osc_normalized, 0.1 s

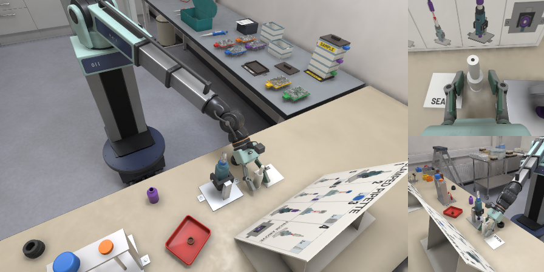R 900 272 28, 78 4 -62, 5 -100 0, 52. Base. Camera 1156 -105 681, -59 35 -72, 49 87 3

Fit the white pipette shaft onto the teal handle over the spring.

[0.000, 0.000, 0.000, 0.000, 0.000, 0.000, 0.75, 0.000, 0.000, 0.000]
